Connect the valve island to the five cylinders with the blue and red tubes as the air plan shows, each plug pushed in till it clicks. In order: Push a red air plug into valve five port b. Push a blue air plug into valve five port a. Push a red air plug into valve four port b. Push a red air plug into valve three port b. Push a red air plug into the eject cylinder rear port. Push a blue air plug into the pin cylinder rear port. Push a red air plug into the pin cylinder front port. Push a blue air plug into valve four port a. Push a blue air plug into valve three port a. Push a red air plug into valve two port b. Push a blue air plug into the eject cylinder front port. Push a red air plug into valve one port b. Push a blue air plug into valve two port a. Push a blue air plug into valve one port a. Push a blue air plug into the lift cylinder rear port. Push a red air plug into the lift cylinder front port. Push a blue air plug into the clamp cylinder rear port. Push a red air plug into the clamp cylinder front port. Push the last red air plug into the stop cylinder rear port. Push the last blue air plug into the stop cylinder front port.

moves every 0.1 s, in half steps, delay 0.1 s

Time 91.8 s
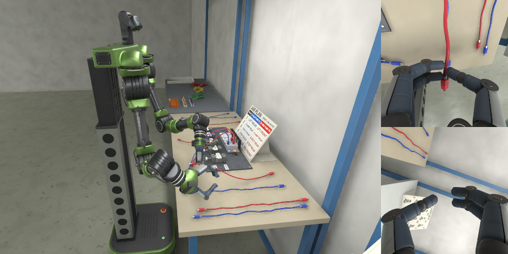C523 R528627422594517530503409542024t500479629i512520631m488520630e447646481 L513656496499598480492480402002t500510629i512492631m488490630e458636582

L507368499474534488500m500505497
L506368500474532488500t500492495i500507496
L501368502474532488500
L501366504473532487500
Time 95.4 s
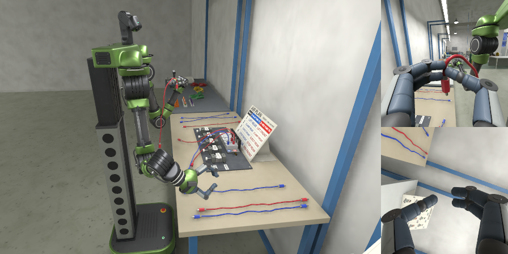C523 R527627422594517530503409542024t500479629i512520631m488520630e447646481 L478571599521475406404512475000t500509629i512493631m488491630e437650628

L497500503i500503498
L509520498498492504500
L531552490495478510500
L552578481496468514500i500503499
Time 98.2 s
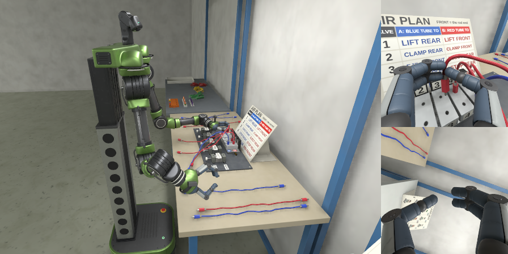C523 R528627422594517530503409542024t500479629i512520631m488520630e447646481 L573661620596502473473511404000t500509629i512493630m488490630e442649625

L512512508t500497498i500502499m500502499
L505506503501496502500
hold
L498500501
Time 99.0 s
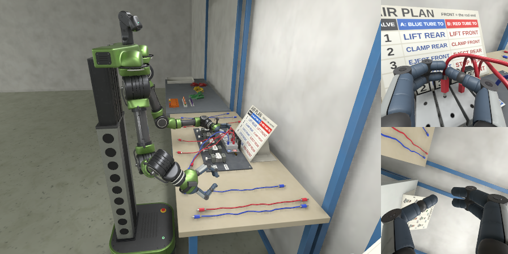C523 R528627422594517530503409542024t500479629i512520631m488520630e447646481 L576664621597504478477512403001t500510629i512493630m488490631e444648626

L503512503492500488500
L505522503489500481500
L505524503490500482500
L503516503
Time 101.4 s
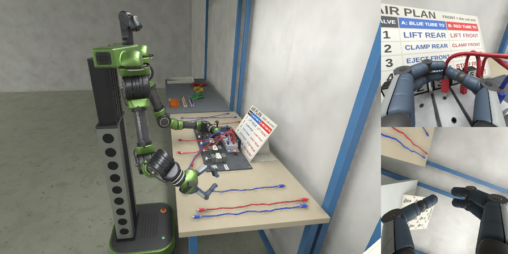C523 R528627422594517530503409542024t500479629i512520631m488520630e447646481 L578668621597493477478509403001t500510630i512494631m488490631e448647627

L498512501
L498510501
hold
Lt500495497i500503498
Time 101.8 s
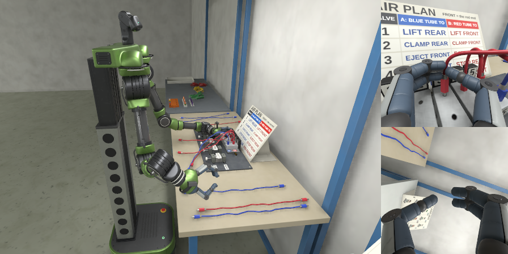C523 R528627422594517530503409542024t500479629i512520631m488520630e447646481 L578670621597493477478509403001t500510630i512493631m488490631e449647627

Lt500494497i500504498m500504498
Lt500494496m500505497
Lt500493496i500505497
Lt500492495m500506497
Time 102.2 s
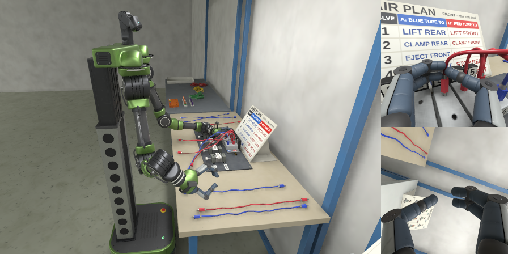C523 R528627422594517530503409542024t500479629i512520631m488520630e447646481 L578671621597493477478509403001t500509630i512493631m488490631e449647627

Li500506497
hold
L498504501
L498508501
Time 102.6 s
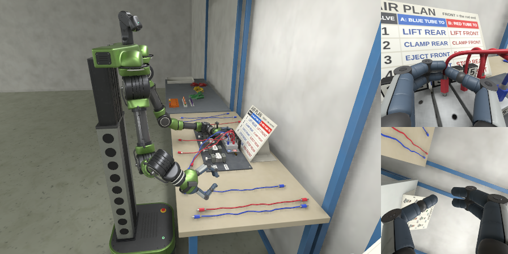C523 R528627422594517530503409542024t500479629i512520631m488520630e447646481 L578671621597493477478509403000t500509629i512494630m488490631e449647627

L498510501
hold
hold
L496508501
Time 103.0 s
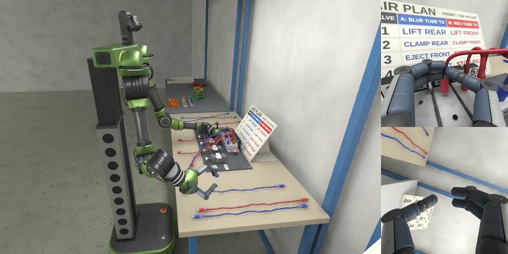C523 R527627422594517530503409542024t500479629i512520631m488520630e447646481 L579671621597492477478509403000t500509629i512494630m488490631e450647627

L493508501
L487506503502500499500
L480506504
L483510504
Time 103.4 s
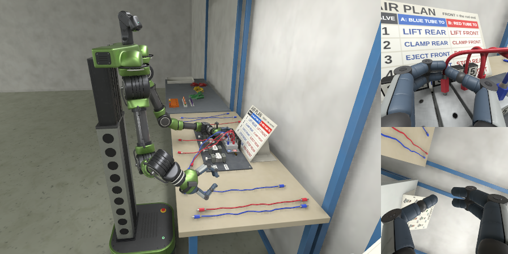C523 R528627422594517530503409542024t500479629i512520631m488520630e447646481 L578671621597492477478509403000t500509629i512494630m488490631e449647627

L490514503
L494518502
L496524501501500502500
L496526501
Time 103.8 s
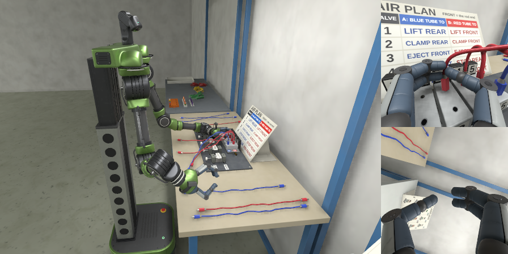C523 R527627422594517530503409542024t500479629i512520631m488520630e447646481 L576672622597491477478510403000t500509629i512494630m488490631e448647627

L496528501
hold
L494526500
L494518500
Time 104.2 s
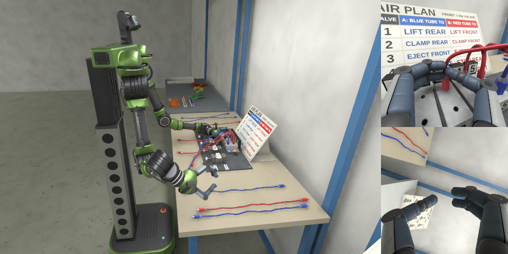C523 R527627421594516530502409542024t500479629i512520631m488520630e447646481 L577672622597491477478511403000t500509629i512494630m488490631e450646628

L494510500
L494504500
L496498501
hold
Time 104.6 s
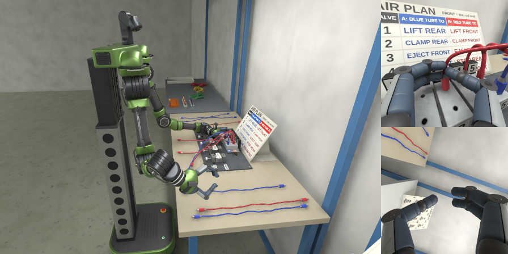C523 R528627422594517530503409542024t500479629i512520631m488520630e447647481 L576672622597492477478510403000t500509629i512494630m488490631e448647627

L496498501
hold
hold
L497508500t500494497i500504498m500505498
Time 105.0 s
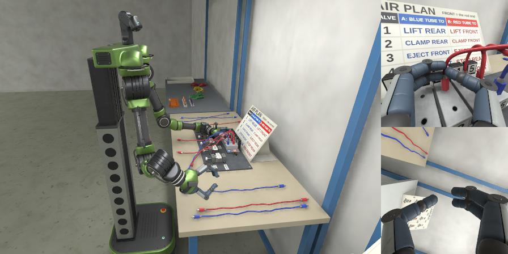C523 R528627422594517530503409542024t500479629i512520631m488520630e447646481 L576672622597493477478510403000t500509629i512494630m488490631e448647627

L497516500t500496498i500503499m500503498
L497526500
L496532501t500495497i500504498m500504498
L496532501t500494496m500506497
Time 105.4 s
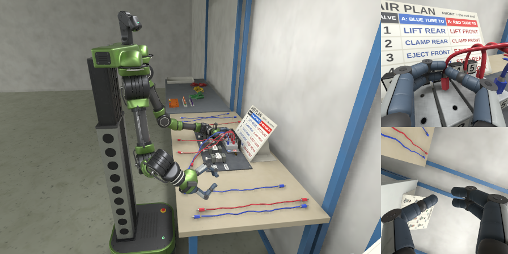C523 R527627422594517530503409542024t500479629i512520631m488520630e447646481 L576672622597491477478511403001t500509630i512494631m488489631e448647627

Lt500493496i500505497
L507506505498500501500t500493495m500506497
hold
L507508505498500501500m500505497
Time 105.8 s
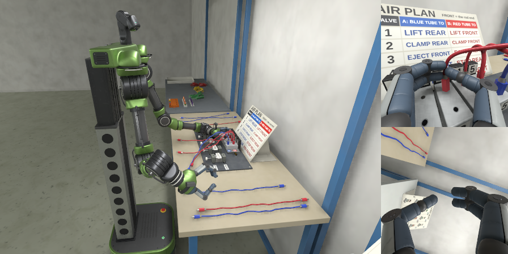C523 R526627421594516530502409542024t500479629i512520631m488520630e447646481 L576672622597490477478512403000t500509629i512494630m488491631e450646628

hold
L507508505500500503500
L508508506498500501500
hold
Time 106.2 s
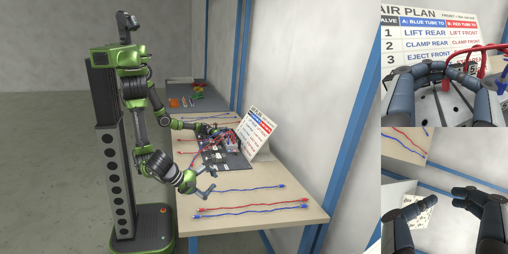C523 R526627421594516530502409542024t500479629i512520631m488520630e447646481 L576672622597490477478512403000t500509629i512494630m488491631e450646628

hold
L505506503i500505497
Lt500492495i500506497m500505497
hold
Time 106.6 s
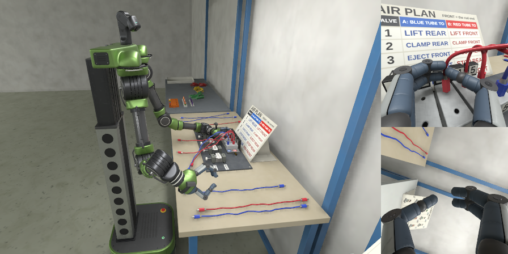C523 R526627422594516530502409542024t500479629i512520631m488520630e447646481 L577671622597490477478511403000t500509629i512494630m488491630e450646628

hold
hold
hold
hold
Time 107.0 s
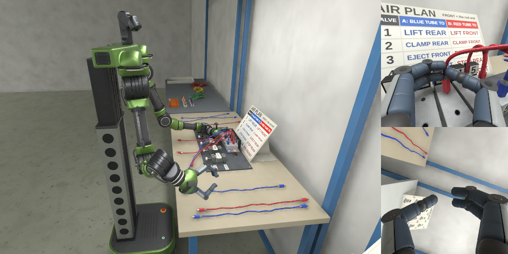C523 R527627422594517530503409542024t500479629i512520631m488520630e447646481 L577672622597490477478511403000t500509629i512494630m488492630e450647628

L500504503502500509500
L500502503504500520500
L498502504507498526500
L497502503507498526500
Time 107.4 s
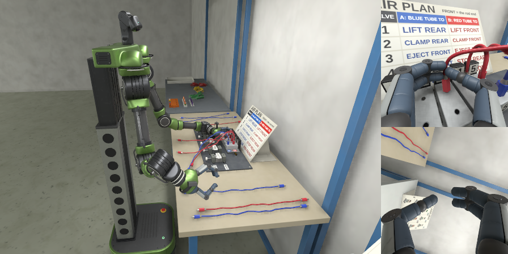C523 R528627422594517530503409542024t500479629i512520631m488520630e447646481 L578672622597497477477511403000t500509629i512494630m488491630e449647627

L497502503506498519500
hold
hold
hold
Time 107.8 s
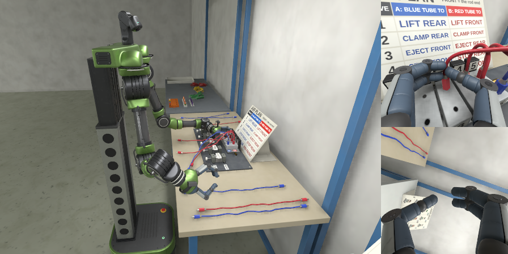C523 R528627422594517530503409542024t500479629i512520631m488520630e447646481 L577672622597508478477512403000t500509629i512494630m488491631e447648626

hold
L498506504
L497510503
L497516503
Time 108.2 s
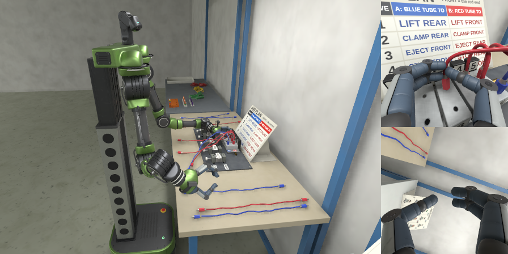C523 R527627422594517530503409542024t500479629i512520631m488520630e447646481 L577672622597508478477512403000t500509629i512494630m488491631e447648626

L497522503
L498526504
L497530503
hold
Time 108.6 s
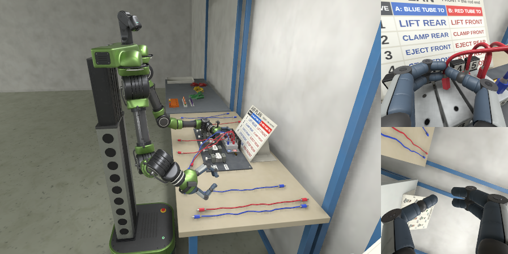C523 R527627422594517530503409542024t500479629i512520631m488520630e447646481 L578673622597507478477512403000t500509629i512494630m488490631e447647627

hold
L497518503i500505498
L497508503
L497502503
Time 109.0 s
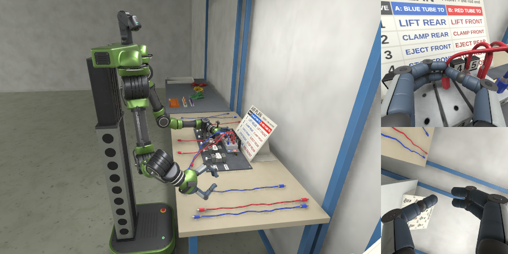C523 R527627422594517530503409542024t500479629i512520631m488520630e447646481 L577673622597507478477512403000t500509629i512495629m488490631e448647627

L497498503
hold
hold
hold
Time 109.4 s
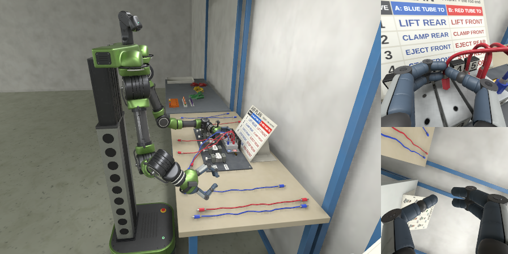C523 R528627422594517530503409542024t500479629i512520631m488520630e447646481 L577672622597508478477512403000t500509629i512494629m488490631e447648626

L498510504
L498518504
L498528504
L497534503
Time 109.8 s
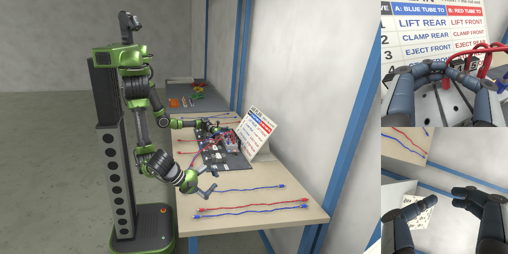C523 R527627422594517530503409542024t500479629i512520631m488520630e447646481 L577673622597507478477512403000t500509629i512494629m488490631e447647627

L497534503
hold
hold
hold
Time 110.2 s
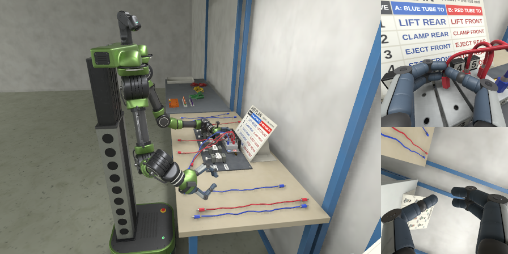C523 R527627422594517530503409542024t500479629i512520631m488520630e447646481 L577673622597507478477512403000t500509629i512495630m488489631e448647627

L497518503
L497508503
L498500504
L498496504
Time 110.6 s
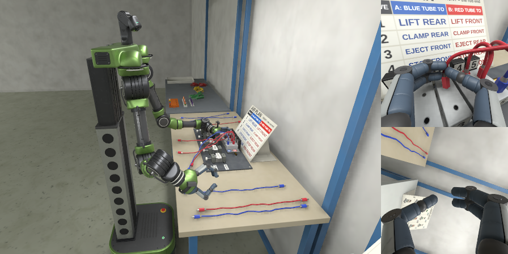C523 R527627422594517530503409542024t500479629i512520631m488520630e447646481 L577673622597508478477512403000t500509629i512495630m488489631e447647627

hold
L497500503
hold
hold
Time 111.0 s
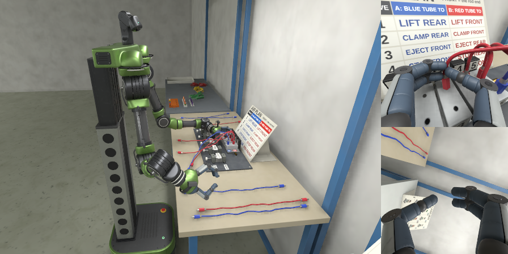C523 R528627422594517530503409542024t500479629i512520631m488520630e447646481 L577672622597508478477512403000t500509629i512495629m488491631e447648626

hold
hold
L501506504
L504510505
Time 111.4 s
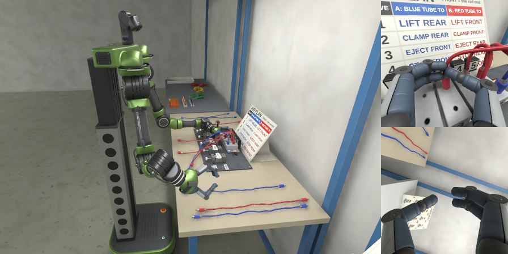C523 R528627422594517530503409542024t500479629i512520631m488520630e447646481 L577672622597508478477512403000t500509629i512495629m488491631e446648626

L505516503
L504524505
L501530504
L501536504
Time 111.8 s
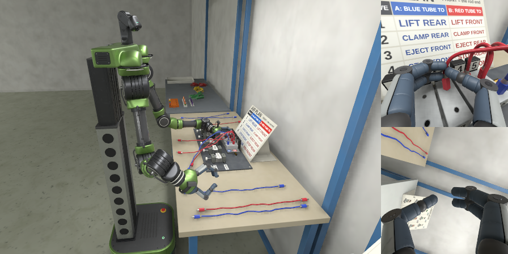C523 R527627422594517530503409542024t500479629i512520631m488520630e447646481 L578673622597507478477512403000t500509629i512495629m488491630e448647627

hold
hold
hold
hold
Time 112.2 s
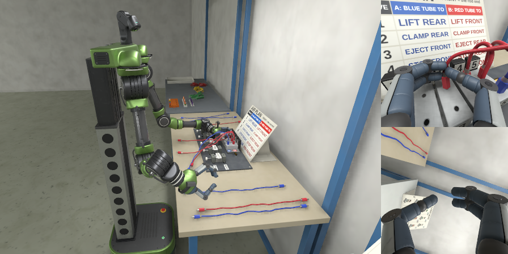C523 R527627422594516530502409542024t500479629i512520631m488520630e447646481 L578673622597507478477512403000t500509629i512495629m488489631e449647627

hold
L504520505
L505512503500500500500
L505508503
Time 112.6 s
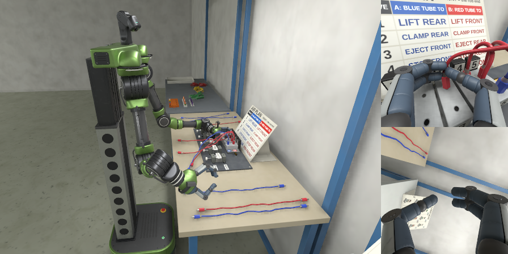C523 R527627422594517530502409542024t500479629i512520631m488520630e447646481 L578673622597507478477512403000t500509629i512495629m488489631e448647627

L504504505t500492496
L504504505t500496497i500500499m500504498
Lt500503500i500494501m500498500
L504506505t500508500i500489501m500494500
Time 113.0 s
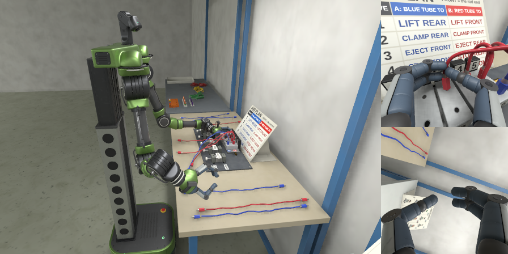C523 R527627422594517530503409542024t500479629i512520631m488520630e447646481 L578673622597507477477512404001t500510629i512494629m488490630e448647627

Lt500508501i500489502m500493501
Lt500507501i500491501
Li500497500m500498500
hold
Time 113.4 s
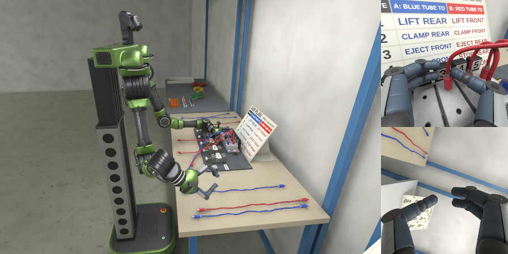C523 R528627422594517530503409542024t500479629i512520631m488520630e447646481 L579674622597507478477512403018t500519630i512483631m488484631e448647627

Lt500504500i500497500m500497500
Lt500504500
Lt500504500i500498500m500497500
Lt500502500
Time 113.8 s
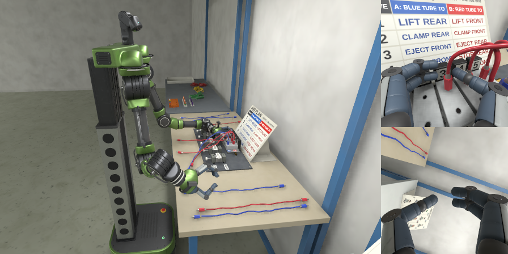C523 R527627422594517530503409542024t500479629i512520631m488520630e447646481 L579673622597507478477512403025t500523630i512480631m488481631e448647627

hold
Lt500499500
L497498500497500500500t500498500
L493494498486500502500
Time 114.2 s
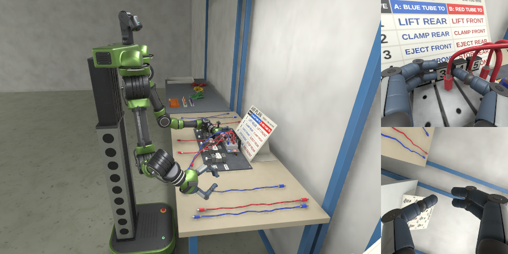C523 R528627422594517530503409542024t500479629i512520631m488520630e447646481 L579673622597507478477512403027t500524630i512480630m488480631e448647627

L489490496476498502500t500498500
L490492498477498501500
Lt500498500
hold
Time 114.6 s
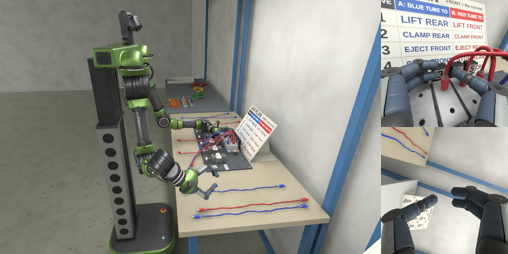C523 R528627422594517530503409542024t500479629i512520631m488520630e447646481 L578672621597506478477500403024t500522630i512480630m488480631e447647627

hold
Lt500499499
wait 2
L494494500502500499500
L493490498t500496501i500504500m500504500
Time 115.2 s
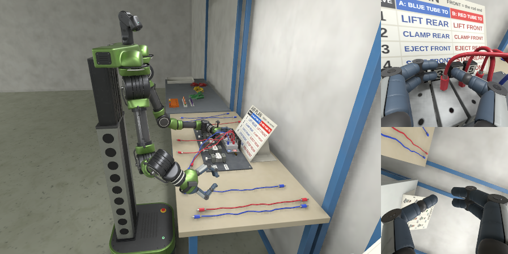C523 R528627422594517530503409542024t500479629i512520631m488520630e447646481 L578672621597505477477499403023t500520629i512480630m488480631e447647627

L493492498i500505500m500505500
L494494500t500496501i500505500m500505500
Lt500495500i500505500m500505500
Lt500495500i500505500m500505500
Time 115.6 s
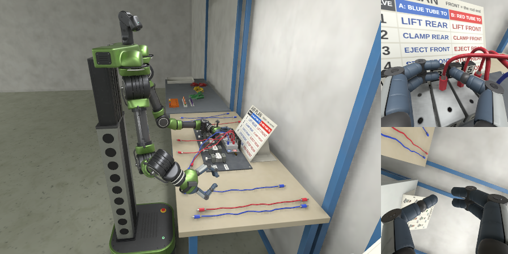C523 R528627422594517530503409542024t500479629i512520631m488520630e447646481 L577671621597505477477500403015t500516630i512484631m488484631e446648626

Lt500495500i500505500m500505500
Lt500495500i500505500m500505500
Lt500495500i500505500m500503500
Lt500494499i500505500m500500499
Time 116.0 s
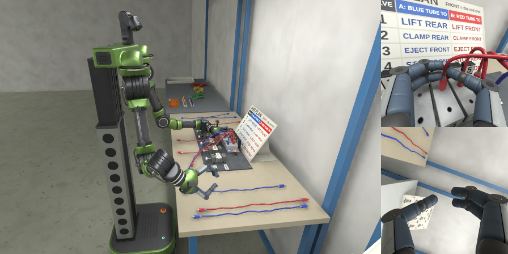C523 R528627422594517530503409542024t500479629i512520631m488520630e447646481 L577671621597505477477500403005t500511630i512490631m488489631e446648626

Lt500499499i500505500m500500499
Li500506499
Lt500496497i500502498m500503498
Lt500493496i500503497m500504498
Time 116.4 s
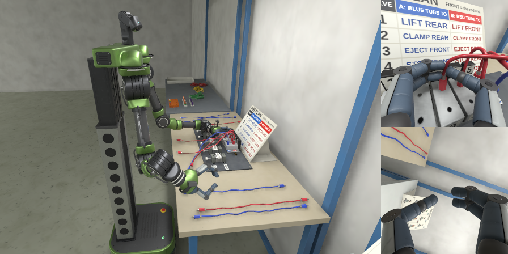C523 R528627422594517530503409542024t500479629i512520631m488520630e447646481 L577671621597505477477500403004t500511631i512493632m488488631e446648626

Lt500490494i500504496m500506497
L498500501t500493496i500504497m500504498
Lt500494497i500503498
Lm500503499
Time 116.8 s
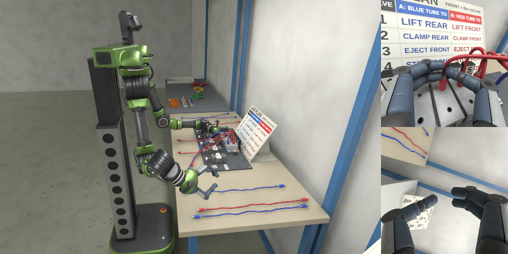C523 R528627422594517530503409542024t500479629i512520631m488520630e447646481 L577671621597505477477500403002t500510630i512492631m488489631e446648626

hold
hold
Li500504498m500504498
Lt500493496i500505498
